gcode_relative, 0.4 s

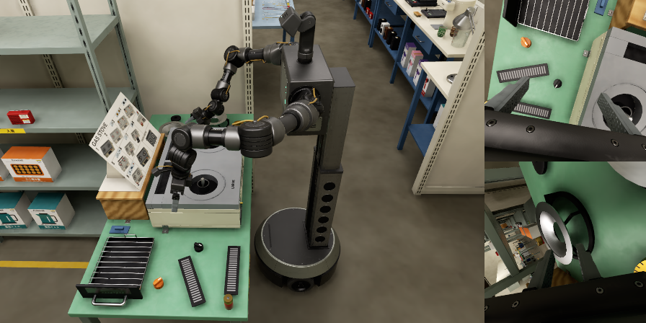R 649 -304 937, 81 -8 -58, -57 8 -82, 36. L 577 505 1166, 24 0 -97, 0 -100 0, 110. Base. Camera 302 1419 2120, 2 -76 -65, -100 0 -4

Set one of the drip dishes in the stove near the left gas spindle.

T1 G91 G1 X1.1 Y0.2 Z-2.2
